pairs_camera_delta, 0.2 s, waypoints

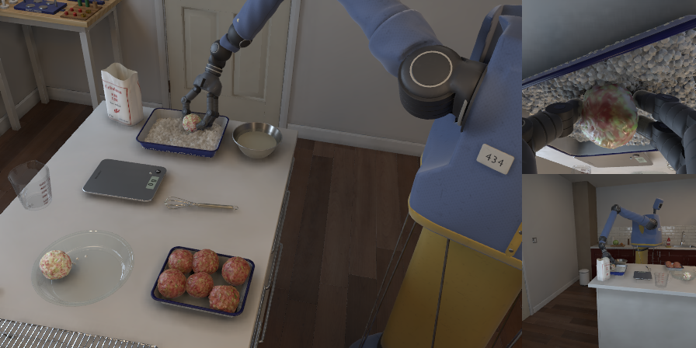R -240 -193 1723, -38 91 16, 81 42 -42, 51, tips 0 -37 177, 15 35 178, -15 38 178. Base. Camera 1890, 6 -78 -62

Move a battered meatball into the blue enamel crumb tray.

position x=+6 y=-3 z=+4 rotation rx=-5.6 ry=-2.2 rz=+3.8 grip=-15 thumb thumb_x=+0 thumb_y=+5 thumb_z=-1 index index_x=+0 index_y=-2 index_z=-1 middle middle_x=+0 middle_y=-4 middle_z=-1 | base forward=+0 left=+0 turn_left=+0.0
